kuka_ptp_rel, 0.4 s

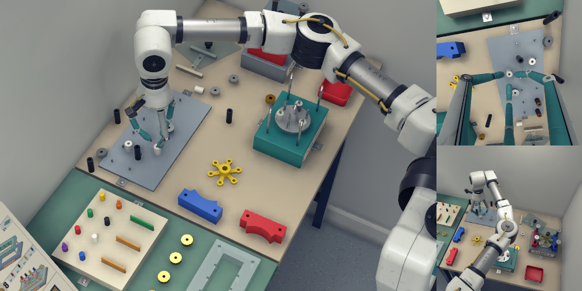R joints 98 21 -86 59 -91 95 -107, 684 -70 60, 0 0 -100, 82 -57 0, 27, tips 0 -20 199, 17 10 200, -18 10 200. Torso joints 279. Base. Camera 48 793 1439, 29 -53 -80, -85 -52 4

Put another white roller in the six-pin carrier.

PTP_REL {A1 -2.23, A2 0.24, A3 -0.66, A4 0.53, A5 -1.02, A6 -2.32, A7 0.24}
GRIP(27.8)
